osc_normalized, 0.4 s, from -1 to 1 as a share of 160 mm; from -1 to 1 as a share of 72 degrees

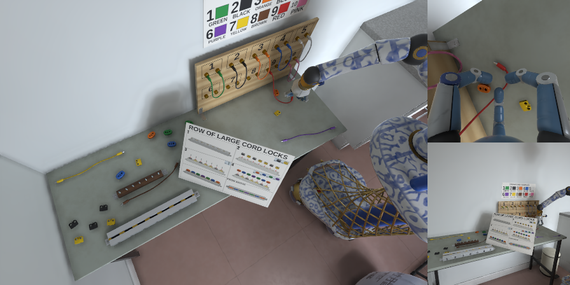R 524 335 65, 28 -20 -94, -76 55 -34, 25, tips 0 -21 133, 17 10 133, -17 10 133. Base. Camera -21 986 1016, 38 -16 -91, -29 -96 4

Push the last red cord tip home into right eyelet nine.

[0.026, -0.021, -0.104, -0.044, -0.060, -0.002, 0.66, 0.000, 0.000, 0.000, 0.000, 0.000, 0.000, 0.000, 0.000, 0.000, 0.000, 0.000, 0.000]
